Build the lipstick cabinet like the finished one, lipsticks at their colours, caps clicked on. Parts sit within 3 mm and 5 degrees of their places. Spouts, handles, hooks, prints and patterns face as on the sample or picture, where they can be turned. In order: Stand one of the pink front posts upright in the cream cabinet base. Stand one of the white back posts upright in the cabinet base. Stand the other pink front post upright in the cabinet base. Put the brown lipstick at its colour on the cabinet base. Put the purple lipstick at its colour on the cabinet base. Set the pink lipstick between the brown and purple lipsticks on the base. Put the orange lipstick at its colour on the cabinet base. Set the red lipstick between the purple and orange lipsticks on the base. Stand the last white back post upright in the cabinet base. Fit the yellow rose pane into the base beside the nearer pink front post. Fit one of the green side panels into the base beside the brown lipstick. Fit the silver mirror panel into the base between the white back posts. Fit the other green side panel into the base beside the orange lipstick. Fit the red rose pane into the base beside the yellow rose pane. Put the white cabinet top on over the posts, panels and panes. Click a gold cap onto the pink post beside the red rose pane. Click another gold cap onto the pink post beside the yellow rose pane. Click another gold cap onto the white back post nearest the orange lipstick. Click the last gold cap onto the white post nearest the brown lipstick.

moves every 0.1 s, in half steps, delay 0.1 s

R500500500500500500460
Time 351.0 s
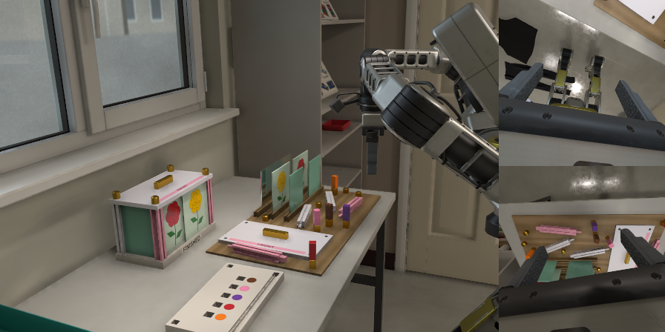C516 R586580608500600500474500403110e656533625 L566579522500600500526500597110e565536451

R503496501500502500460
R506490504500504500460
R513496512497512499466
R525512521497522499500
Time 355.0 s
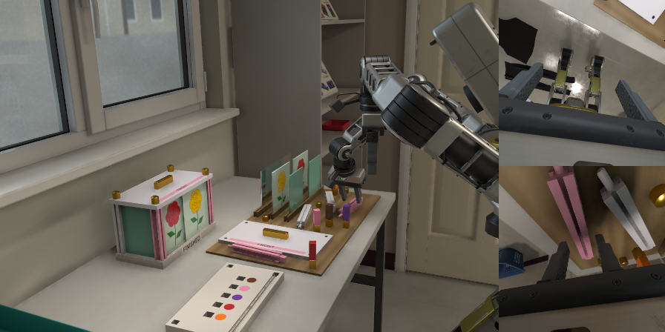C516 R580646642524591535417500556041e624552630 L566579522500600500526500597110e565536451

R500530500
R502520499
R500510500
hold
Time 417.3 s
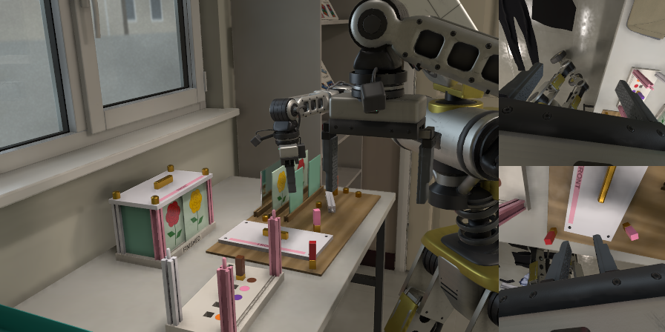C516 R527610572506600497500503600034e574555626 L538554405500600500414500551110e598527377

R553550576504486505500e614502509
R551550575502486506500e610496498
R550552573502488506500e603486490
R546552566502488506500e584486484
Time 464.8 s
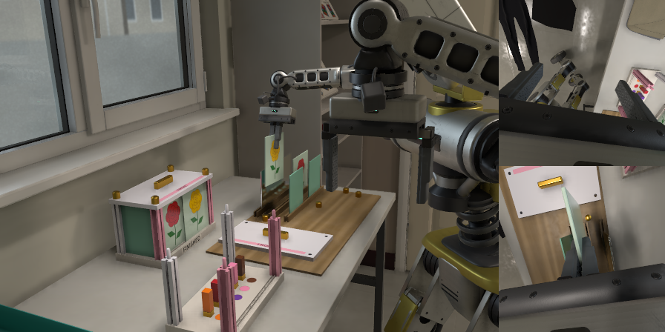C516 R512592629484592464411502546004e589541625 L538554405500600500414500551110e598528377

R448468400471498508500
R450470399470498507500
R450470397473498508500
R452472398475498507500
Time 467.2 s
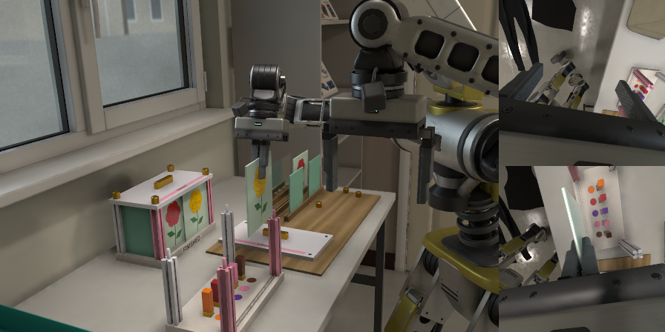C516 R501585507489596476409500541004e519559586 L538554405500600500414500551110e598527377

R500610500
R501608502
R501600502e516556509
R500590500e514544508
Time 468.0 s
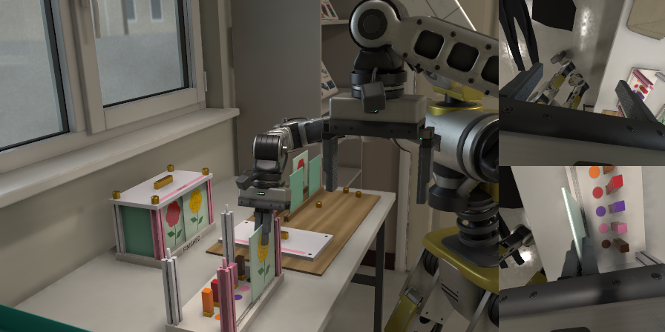C516 R501619507489597476409500540004e524575590 L538554405500600500414501551110e598528377

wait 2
R500500500
hold
R501506502
R501510504
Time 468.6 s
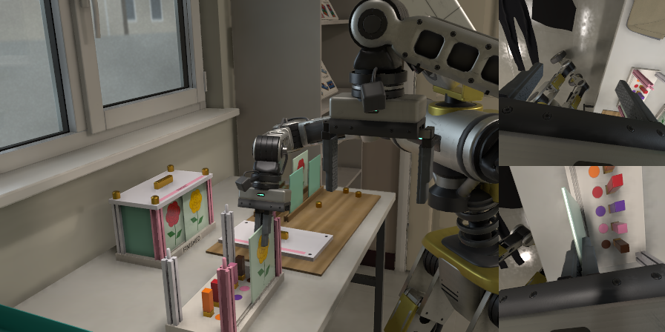C516 R501619507489597476409500541004e524575590 L538554405500600500414500551110e598528377

R502512506
R505510507
R505506509
R505502509
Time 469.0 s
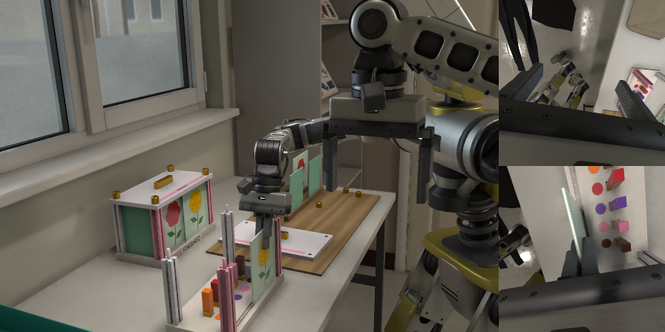C516 R501622509489597476409500541004e525576591 L538554405500600500414500551110e598528377

R502500506
R501500502
hold
hold
R500500500500500500520
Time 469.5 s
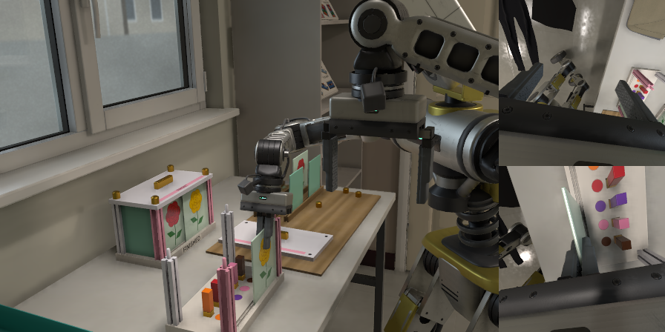C516 R502622509489597476409500541004e525576592 L538554405500600500414500551110e598528377

hold
hold
hold
R500494500
R500482500
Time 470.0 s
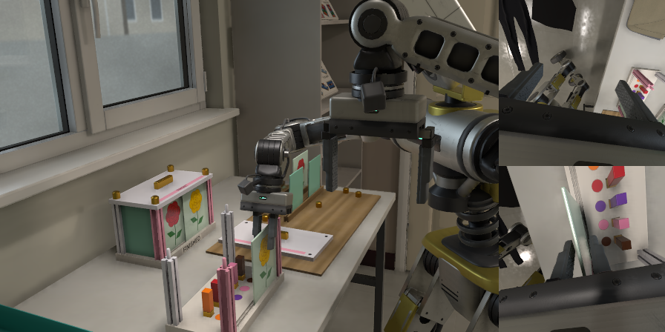C516 R502622509489597476409500541024e525576592 L538554405500600500414500551110e598528377

R500460500
R500436500
R500430500
R501442504
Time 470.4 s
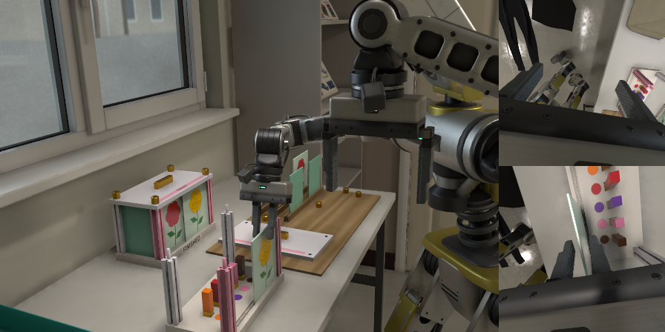C516 R502611509489597476409500541024e524571591 L538554405500600500414500551110e598528377

R506458521
R513468546502500499500
R522474571504500499500
R527474590505500496500
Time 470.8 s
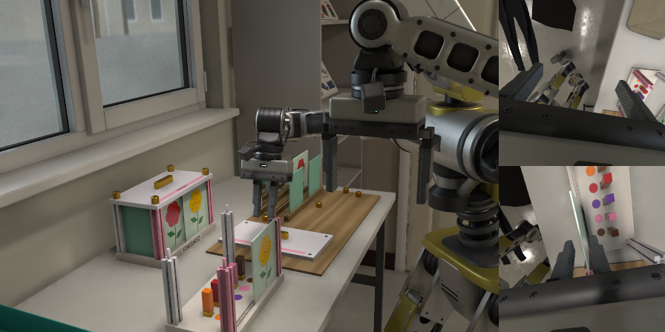C516 R504602516489597477409500541024e528567599 L538554405500600500414500551110e598528377

R528476600505502496500
R530478604506502498500
R532480603
R532478603504500499500
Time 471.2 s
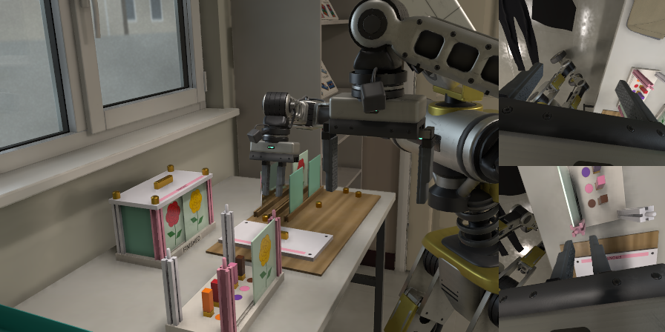C516 R510597538491598481409500542024e546561615 L538554405500600500414500551110e598528377

R532478603505500496500
R530482604505502496500
R530484606506502498500
R532486605506502498500
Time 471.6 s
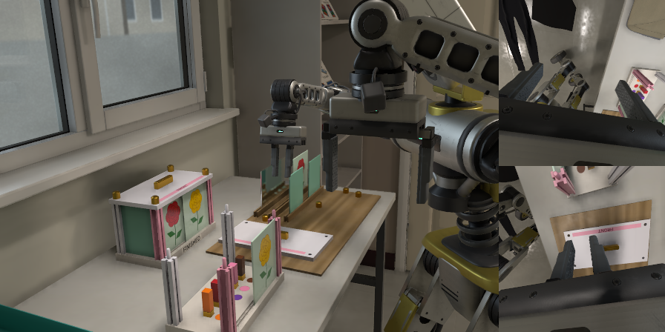C516 R517593561492598483409500542024e570553625 L538554405500600500414500551110e598528377

R530490606506502498500e604476511
R530494606506500498500
R530496606506500498500
R532500605506502498500
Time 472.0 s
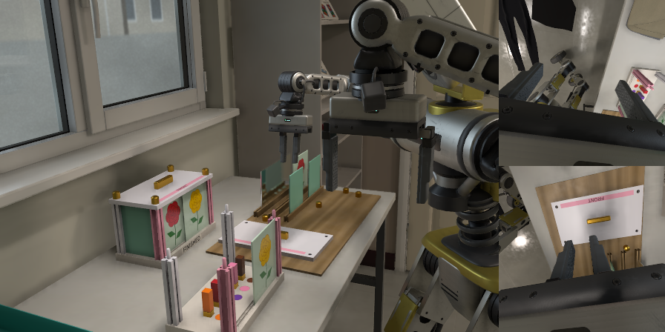C516 R524591584493599487410500543024e593548626 L538554405500600500414500551110e598527377

R530504606506502498500
R530508606506502498500e559494487
R530510606506500498500e546498487
R530514606506500498500e536500489
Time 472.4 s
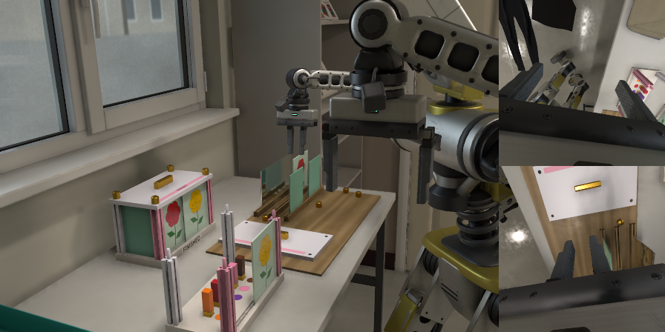C516 R531592607494599490410499544024e606546623 L538554405500600500414500551110e598528377

R530518604506502498500e533500490
R530520604506502498500e521498492
R530522604506500498500e513500495
R531526602506500498500e508502497
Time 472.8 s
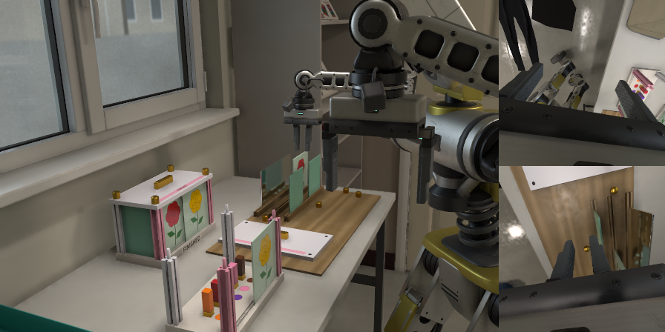C516 R538596630496600493411499545024e611546621 L538554405500600500414500551110e598528377

R531528602506502498500e502504499
R529528602506502500500e493508505
R529528602506502500500e488508507
R529528602506500498500e479506508
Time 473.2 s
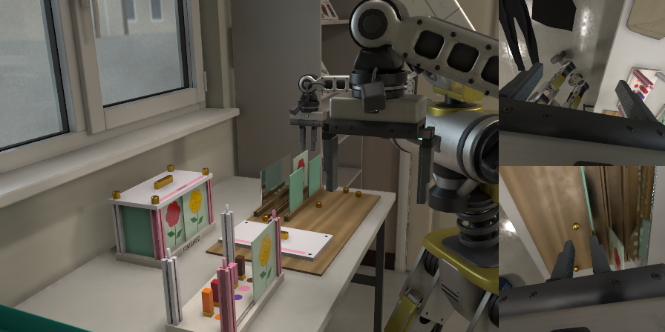C516 R545602653497600497411499546024e611547621 L538554405500600500414500551110e598527377

R527530597506500498500e472512510
R523532585506502498500
R518532566
R510528539
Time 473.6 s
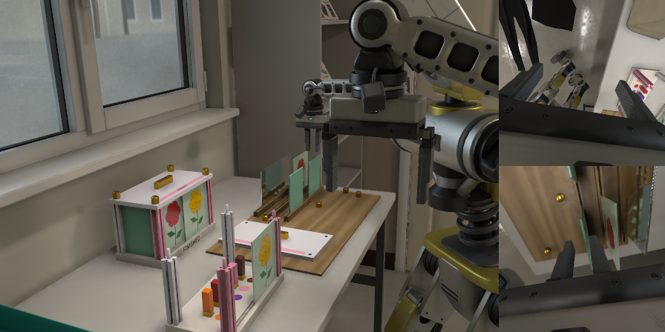C516 R552608673498600500412499547024e604550624 L538554405500600500414500551110e598527377

R502520516
hold
hold
hold
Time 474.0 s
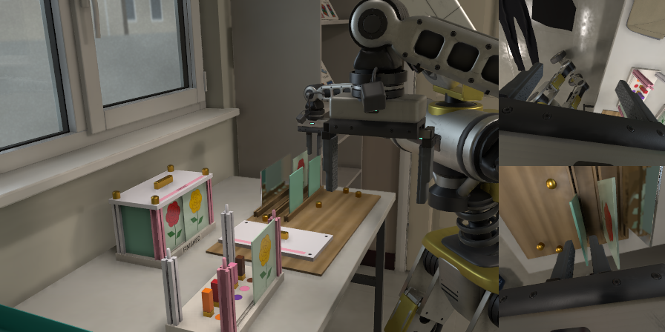C516 R552612676498600500412498547024e603551624 L538554405500600500414500551110e598527377

hold
R499512503
R499528503
R498548501501500497500
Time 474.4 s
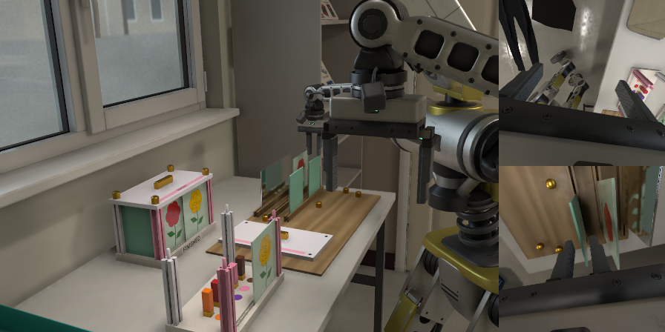C516 R552614676498600501412498547024e602552624 L538554405500600500414500551110e598527377

R500562500
R500554500500500500500
R500536500e498518501
R500516500
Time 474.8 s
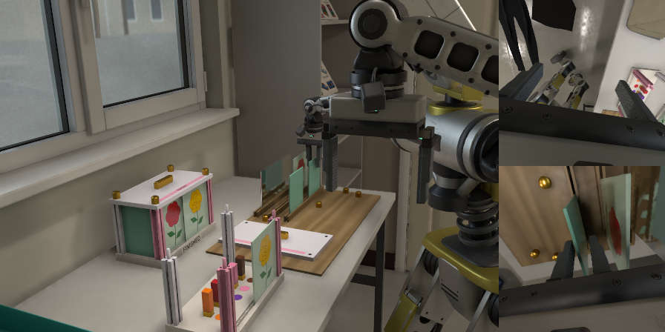C516 R552625677499600501412499547024e601555625 L538554405500600500414500551110e598528377

R500504500
hold
R500500500500500500477
hold
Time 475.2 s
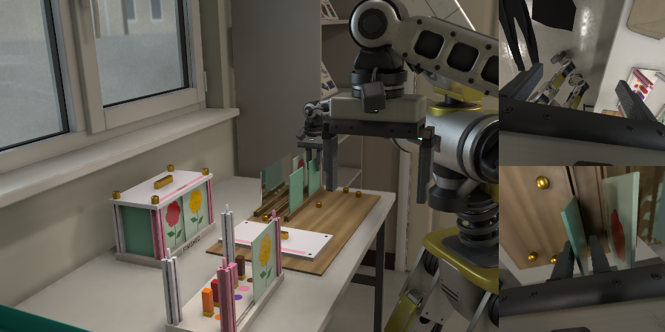C516 R552626677499600501412499547022e601556625 L538554405500600500414500551110e598528377

hold
hold
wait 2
R498488501
R498470501
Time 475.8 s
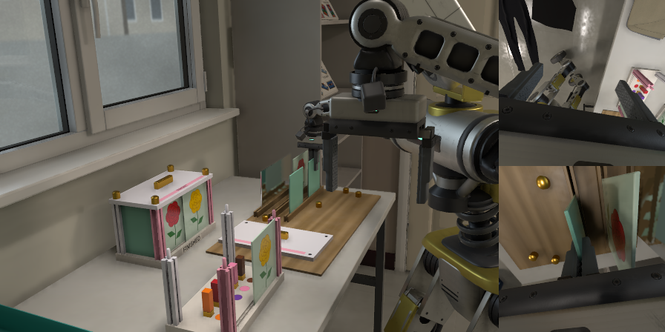C516 R552626677500600501412499547004e601555625 L538554405500600500414500551110e598528377

R500444500
R500422500
R500404500
R499394498e503474497
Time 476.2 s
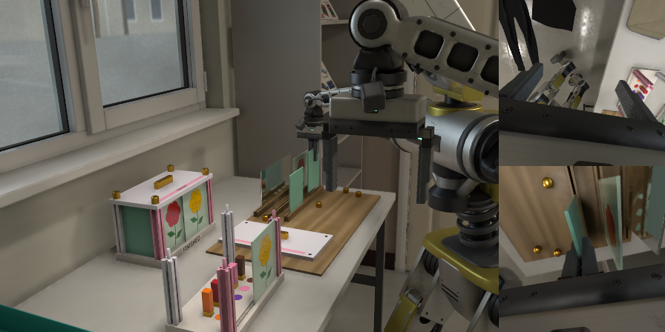C516 R552612677499600501412499547004e602550624 L538554405500600500414500551110e598528377

R492392490499496503500
R480398482498492505500
R460408468497486510500
R440422454497482516500
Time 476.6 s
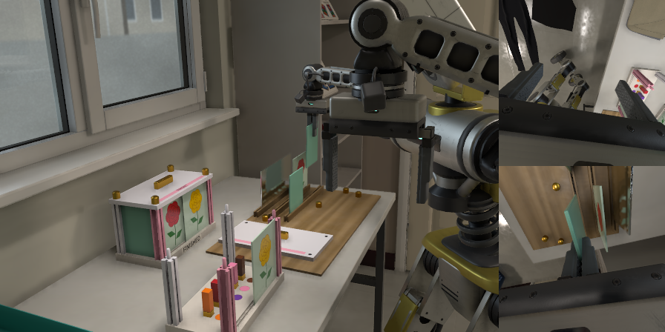C516 R550592675497600500410497544004e602545624 L538554405500600500414500551110e598528377

R427442441497476520500e492504503
R420456433496472523500
R415464431498472524500
R413470430499472526500
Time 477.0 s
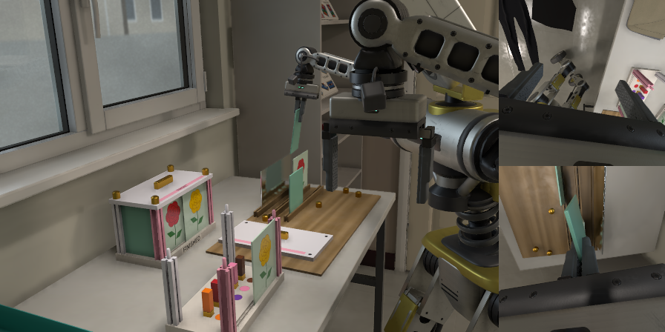C516 R533577661481598496405483526004e600545624 L538554405500600500414500551110e598527377

R414470429499472526500
R414470429501472525500
R417472426504472524500e474520505
R421472423506472523500
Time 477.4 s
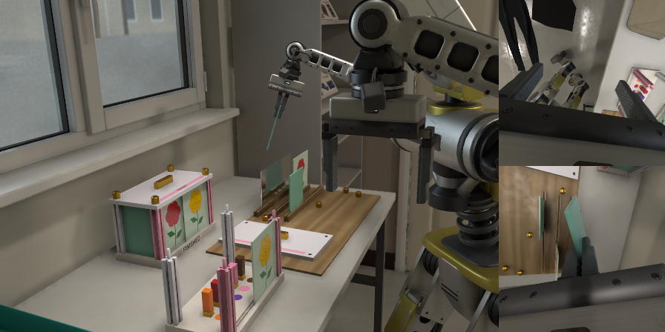C516 R514571645465593491407465505004e594548625 L538554405500600500414501551110e598527377

R425474419508472521500
R432476414509472518500
R441480409512472515500
R448484404512470510500
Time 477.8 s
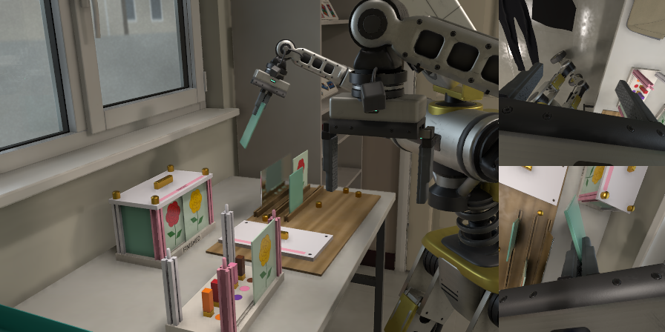C516 R498565627453588489414452483004e587549626 L538554405500600500414501551110e598527377

R455486401515470505500
R465488398516470503500
R474492394516470498500
R484498393517472494500
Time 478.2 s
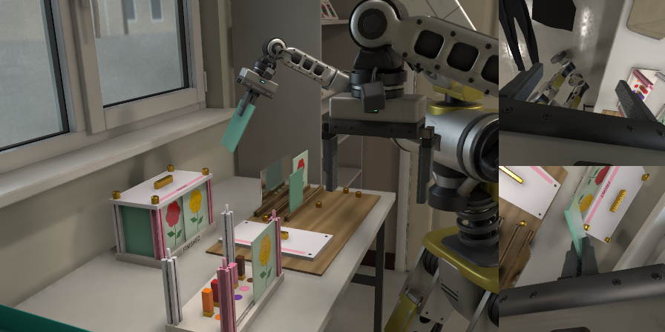C516 R489562605453588488422453458004e573551625 L538554405500600500414501551110e598527377

R492502392517472489500
R499504394516472486500
R508504395515472482500e401514457 Le498500501
R513506397516472479500e407506449
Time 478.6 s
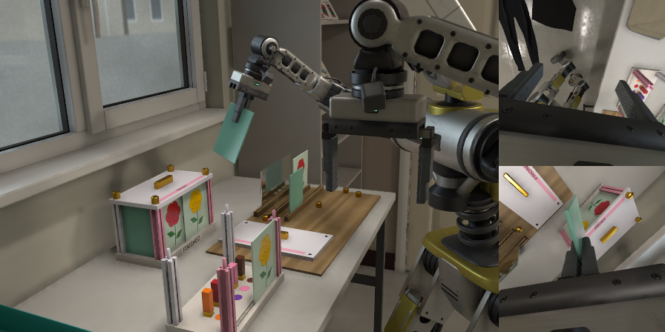C516 R487563581464593491430466437004e552555619 L538554405500600500414501551110e598527377

R515506396516472479500e415492448 Le498500501
R517510396513472478500e432472448
R518510398511472479500e440462447
R517514400509472478500e446462445
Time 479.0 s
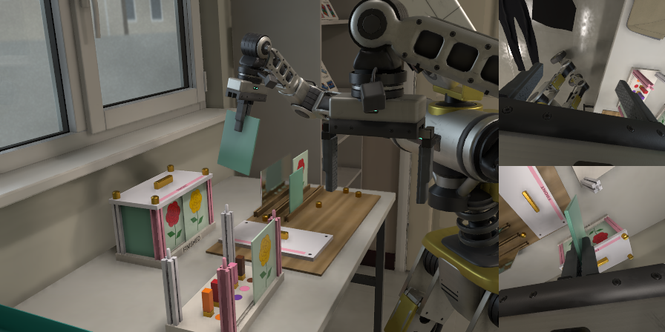C516 R491565559481598496441485421004e535551607 L538554405500600500414501551110e598528377

R515530403507472478500e452468445
R514548410508476480500e463470452
R512564434505482485500e481476471
R507572461501488491500e495492491
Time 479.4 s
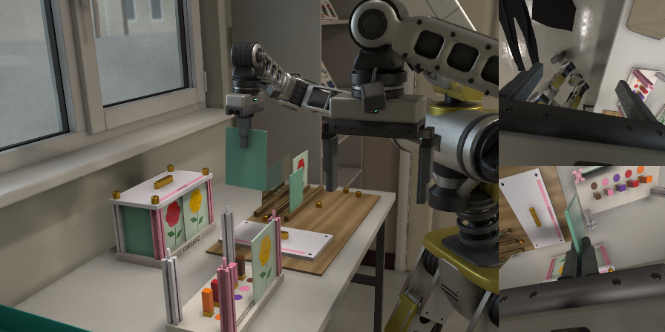C516 R494573538497600500456499410004e527544597 L538554405500600500414501551110e598528377

R503560484
R501538496
R502518499
R500504500500500500500
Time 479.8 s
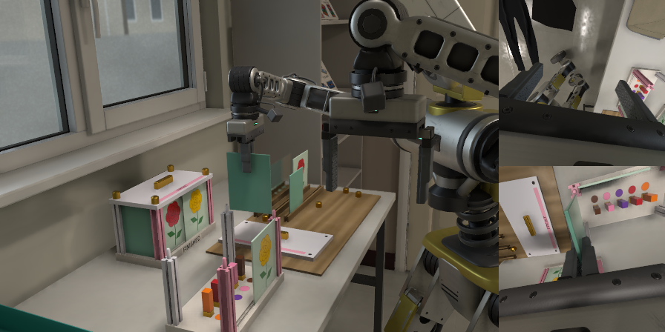C516 R495584535500600500460500408004e527546597 L538554405500600500414501551110e598528377

hold
hold
R499506503
R497512503
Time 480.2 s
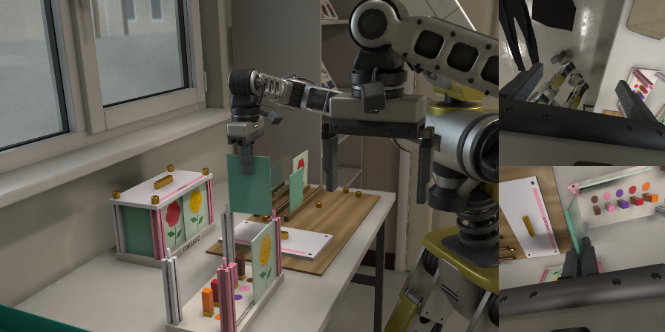C516 R494584535500600500460500408004e527546597 L538554405500600500414500551110e598528377

R497516503
R500514500
R500508500
hold
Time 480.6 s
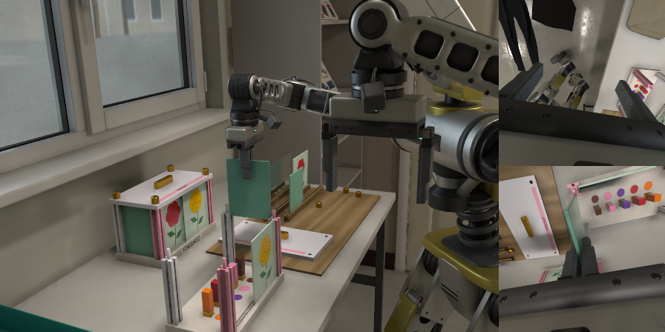C516 R494587535500600500460500408004e527547598 L538554405500600500414500551110e598528377

R500500500
hold
R500502500
R500510500
R500522500
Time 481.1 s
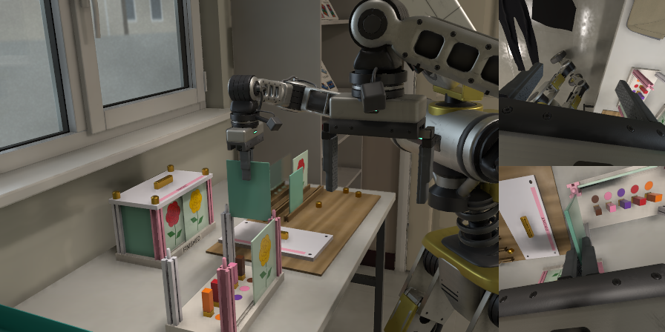C516 R494589535500600500460500408004e527548598 L538554405500600500414500551110e598528377

R500542500
R500558500
R500570500
R500576500
